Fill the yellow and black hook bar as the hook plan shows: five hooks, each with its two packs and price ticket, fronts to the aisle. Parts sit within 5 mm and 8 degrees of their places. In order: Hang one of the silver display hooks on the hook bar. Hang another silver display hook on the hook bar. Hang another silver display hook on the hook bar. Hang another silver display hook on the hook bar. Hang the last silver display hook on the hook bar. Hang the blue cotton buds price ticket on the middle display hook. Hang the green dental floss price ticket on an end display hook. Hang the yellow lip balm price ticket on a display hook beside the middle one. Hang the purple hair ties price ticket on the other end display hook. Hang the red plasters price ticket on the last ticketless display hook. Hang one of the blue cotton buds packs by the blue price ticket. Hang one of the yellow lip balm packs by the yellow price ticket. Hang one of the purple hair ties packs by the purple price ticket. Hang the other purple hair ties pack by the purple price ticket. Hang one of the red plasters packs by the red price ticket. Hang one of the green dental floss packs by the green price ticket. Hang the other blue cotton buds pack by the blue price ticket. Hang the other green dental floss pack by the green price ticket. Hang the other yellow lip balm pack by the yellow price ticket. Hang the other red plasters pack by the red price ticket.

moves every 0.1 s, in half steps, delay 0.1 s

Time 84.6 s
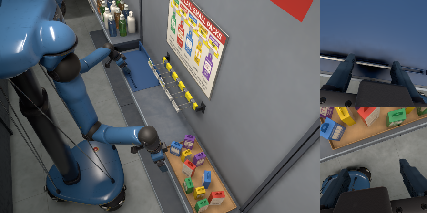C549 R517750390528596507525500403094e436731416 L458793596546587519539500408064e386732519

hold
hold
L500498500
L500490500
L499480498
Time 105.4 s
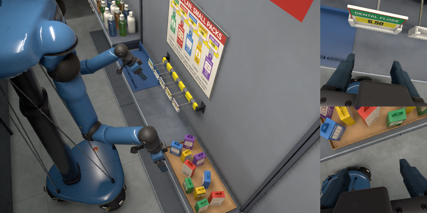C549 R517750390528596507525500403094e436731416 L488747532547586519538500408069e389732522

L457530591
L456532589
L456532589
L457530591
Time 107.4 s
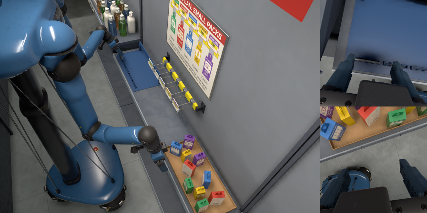C549 R517750390528596507525500403094e436731416 L442781630546587519538499408069e394729542

hold
hold
hold
L503508501
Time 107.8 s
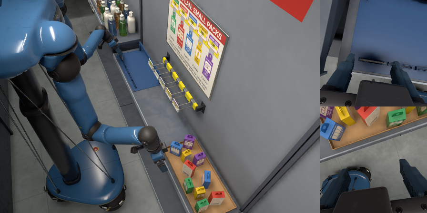C549 R517750390528596507525500403094e436731416 L442781632546587519539500408069e394729543

L503516501
L503528501502500499500
L503536501
L503534501
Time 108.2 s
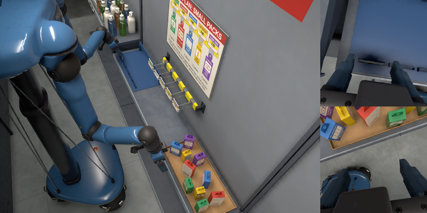C549 R517750390528596507525500403094e436731416 L442785632546586520539500408069e394729543

L503528501
L503520501
L500512500
L500506500
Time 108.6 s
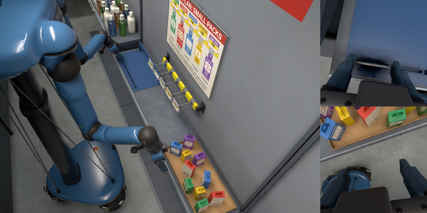C549 R517750390528596507525500403094e436731416 L443792632546586520539500408069e394729544

L499502498
hold
L500500500500500500481
L500500500
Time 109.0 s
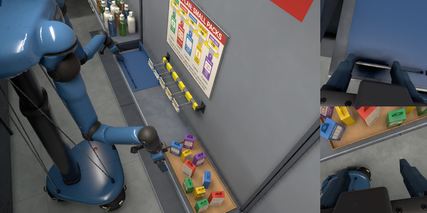C549 R517750390528596507525500403094e436731416 L443792632546586520539500408069e394729544

hold
hold
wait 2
L498498501
L498490501
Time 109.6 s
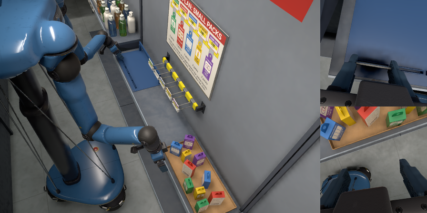C549 R517750390528596507525500403094e436731416 L443792632546586520539500408059e394729544

L501480497
L506468489
L511456478
L522450454
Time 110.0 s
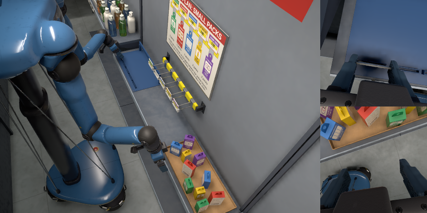C549 R517750390528596507525500403094e436731416 L443788631546586520539500408059e394729543

L535450432497500499500
L540452423497500497500
L542454418
L542454418497500497500
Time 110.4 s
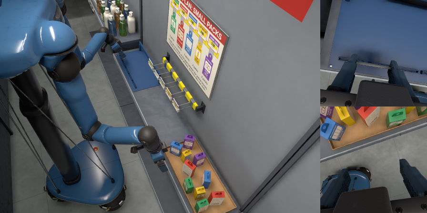C549 R517750390528596507525500403094e436731416 L450777618547586519539500408059e392731533

L542452418
L542452416497502497500
L542454418
L544452417
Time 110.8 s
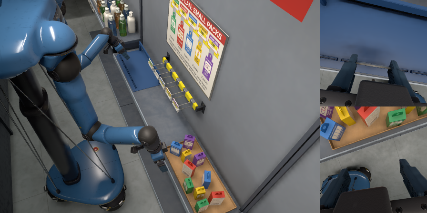C549 R517750390528596507525500403094e436731416 L459767600548586518539498408059e388732523

L544452417497500497500
L542454418
L542452418497502499500
L542452418497502499500
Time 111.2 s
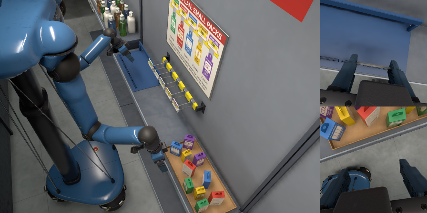C549 R517750390528596507525500403094e436731416 L468756581549586517540496408059e385732519

L542452418495500498500
L544452417
L544452417497502497500
L542452418
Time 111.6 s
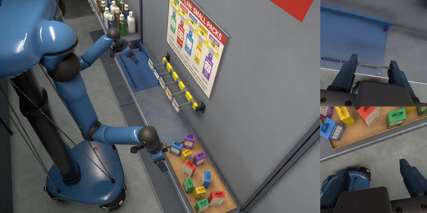C549 R517750390528596507525500403094e436731416 L477745563549586516540494408059e385732520

L542454418
L544452417497500499500
L542452418496500500500
L542452418497502497500
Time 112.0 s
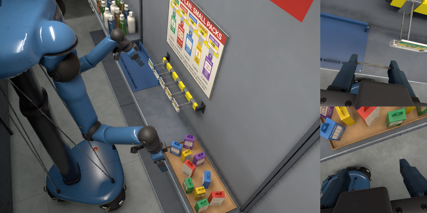C549 R517750390528596507525500403094e436731416 L486735544550585515539493408059e393732523

L545454419497502497500
L545460426
L549468435
L554480448
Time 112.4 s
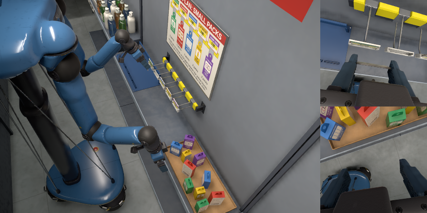C549 R517750390528596507525500403094e436731416 L496725527551585513539491408059e407730521

L555492460
L543496474
L526498485
L511498491
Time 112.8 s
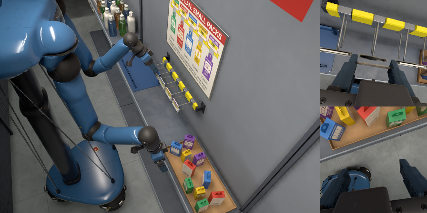C549 R517751390528596507525500403094e436731416 L507722517551585513539490408059e418727518

hold
hold
hold
hold
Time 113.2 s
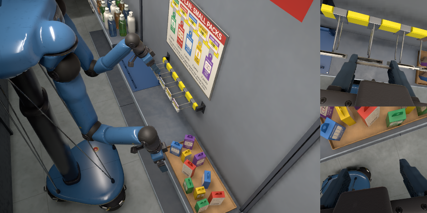C549 R517750390528596507525500403094e436731416 L508722516552585512538490408059e419726517

L504504505
L507510508
L506514504499500498500
L503514501
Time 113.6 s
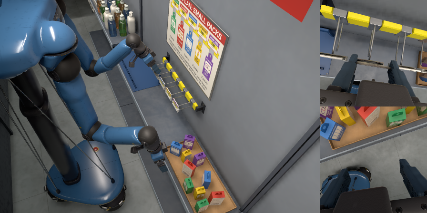C549 R517750390528596507525500403094e436731416 L509724517552585512538490408059e419726518

L503512503
L504508505
L501504508
L499502509500500500500
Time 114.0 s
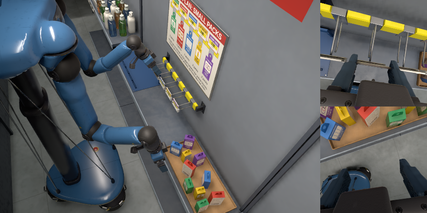C549 R517750390528596507525500403094e436731416 L510726518552585512538490408059e418727518

L500508506505500502500
L501514502510500503500
L501516497512500504500
L500518496513498506500
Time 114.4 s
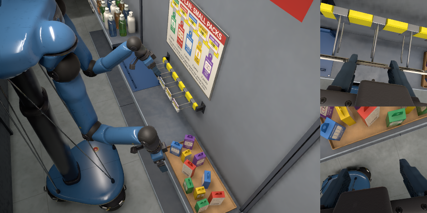C549 R517750390528596507525500403094e436731416 L509728518551585516538494408059e417727518

hold
L499502498503500501500
L500500500
hold
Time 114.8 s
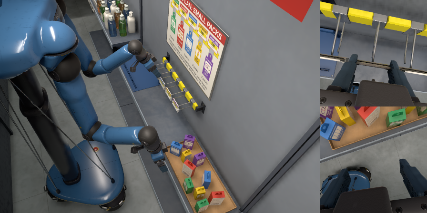C549 R517751390528596507525500403094e436731416 L510730518548585520539500408059e417727517

L500498500500500500510
hold
hold
hold
hold
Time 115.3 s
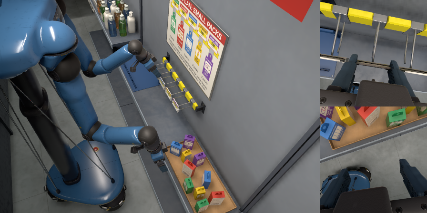C549 R517750390528596507525500403094e436731416 L510730518548585520539500408059e417727517

hold
L497498499
L492492497
L485482495
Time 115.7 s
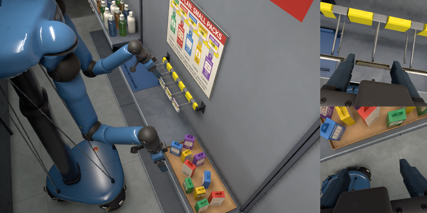C549 R517750390528596507525500403094e436731416 L510730518549585520539500408069e417727517

L469472493
L455468495
L444480505500502500500
L440498516499504498500
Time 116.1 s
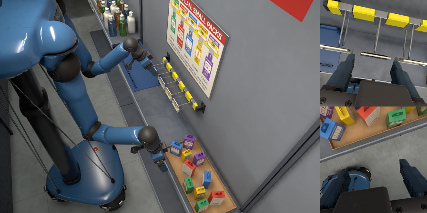C549 R517751390528596507525500403094e436731416 L503724516549585520539500408069e416727516

L455514516500512494500
L477522507500522489500
L493526499501526487500
L500528494500530483500
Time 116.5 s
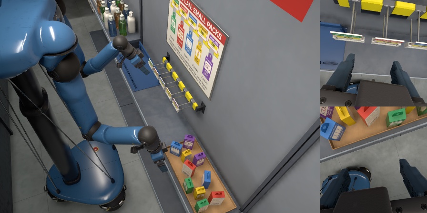C549 R517750390528596507525500403094e436731416 L494726519555582515530498404069e402731520

L503530490499530481500
L503530490497528477500
L503534490497526476500
L501536491494524474500
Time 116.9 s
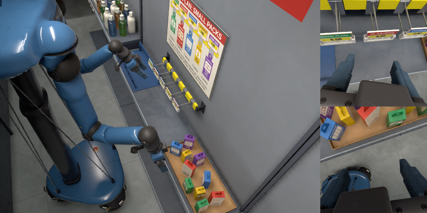C549 R517751390528596507525500403094e436731416 L494733517568574501507494400069e387732522

L500538489491520471500
L502540488490516470500
L501544491491510467500
L501544491490504465500
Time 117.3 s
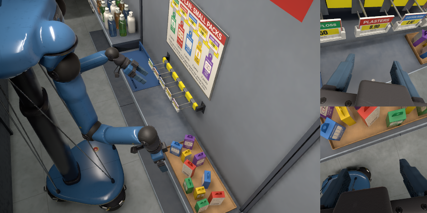C549 R517750390528596507525500403094e436731416 L494742515580558485490489401069e371730522

L499546492490498465500
L500546496493494466500
L499550498495488467500
L499552498496482469500
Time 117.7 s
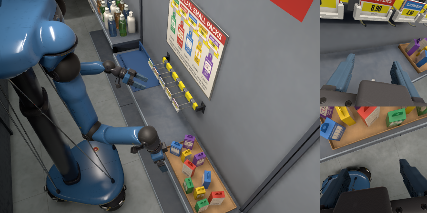C549 R517750390528596507525500403094e436731416 L495752513592534482486485402069e361728521

L497552497501480470500
L497552499504478473500
L498550501508476477500
L497550503512472482500
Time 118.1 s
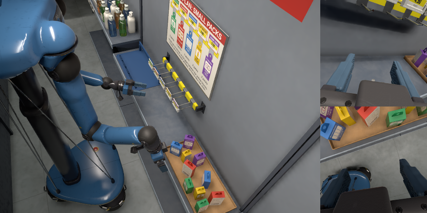C549 R517750390528596507525500403094e436731416 L494763513599512496498487401069e362728526

L497546503514470488500
L497540503514472492500
L497528503512478497500
L497518503508484499500
